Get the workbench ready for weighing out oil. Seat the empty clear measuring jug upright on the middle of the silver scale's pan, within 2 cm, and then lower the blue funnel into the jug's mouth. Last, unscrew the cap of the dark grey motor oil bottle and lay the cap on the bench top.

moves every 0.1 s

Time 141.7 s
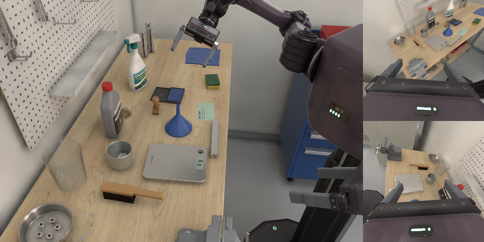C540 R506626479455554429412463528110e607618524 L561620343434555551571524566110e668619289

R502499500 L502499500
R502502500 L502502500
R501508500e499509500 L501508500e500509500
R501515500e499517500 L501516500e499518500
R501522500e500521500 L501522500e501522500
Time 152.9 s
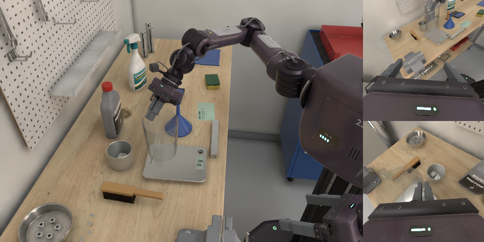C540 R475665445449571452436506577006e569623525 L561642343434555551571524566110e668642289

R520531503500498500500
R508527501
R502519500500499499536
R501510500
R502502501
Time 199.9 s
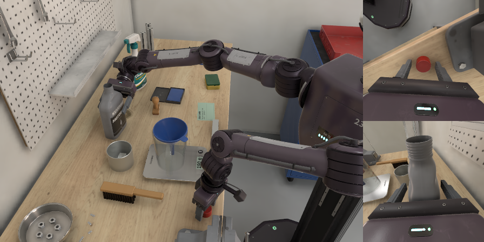C540 R432682479472539412405500530090e531635502 L519710387491600501437495422062e583612346

Re499507497
hold
Re496511494
Re494514491
Re493515488
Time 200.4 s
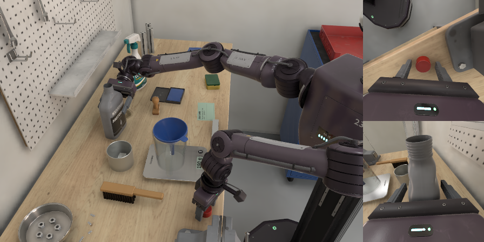C540 R432682480472539412405500530090e531638501 L519710387491600501437495422062e583613346

R503492500e494509490 L502494500
R504482503e497500496 L502484500
R506471506e500493501 L502471499
R507463507 L503461499500500501500
R506457507501501500500 L506455498500501504500
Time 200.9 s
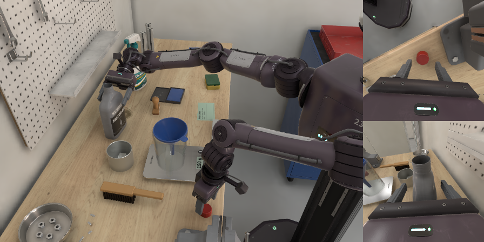C540 R433672483472539412405500530090e531636502 L519699386490600501437495422062e585606344

R505453505501502500500 L508454497501500507500
R507451504 L511454494502500510500
R510451503500501500500 L514455493503500512500e524476472
R517454501498500500500 L515456493503500513500e527477473
R526460500496499501500 L514458494502500513500
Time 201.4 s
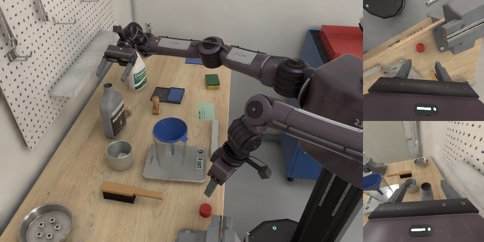C540 R436647485470540413405500533090e530630501 L524674383471596505439485422062e598592329

R529469500496498501500 L512464495502500512500
R525477499496498501500 L510472496501500509500
R517486498497498501500 L506482497501500505500
R509494498
L501499500
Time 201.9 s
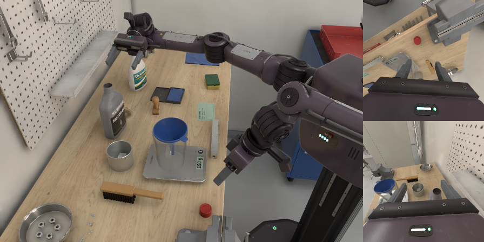C540 R446637486471535411405499531090e534629505 L528661382458590507442479422062e606588321

hold
hold
hold
hold
R502499499
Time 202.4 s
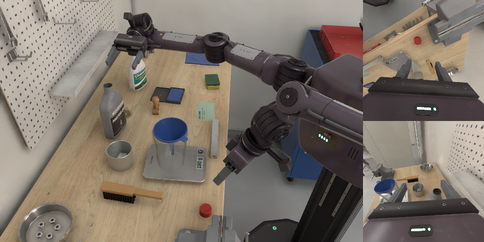C540 R446637486471535411405499530090e534629505 L528661382458591507441479422062e606588321

R502500499
hold
hold
hold
hold
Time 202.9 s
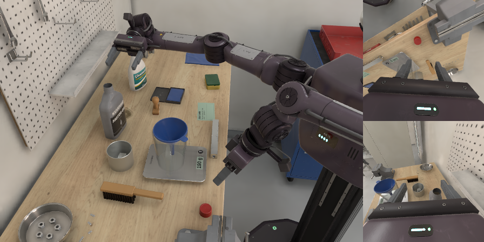C540 R446637486471535411405500530090e534629505 L528661382458591507441479422062e606588321

hold
hold
hold
hold
hold
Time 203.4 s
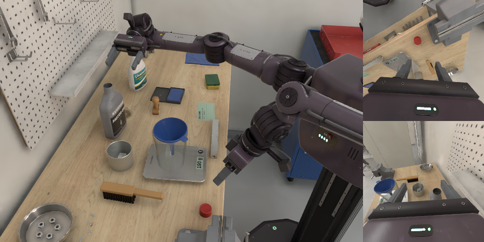C540 R446637486471535411405500530090e534629505 L528661382458591507441479422062e606588321

done
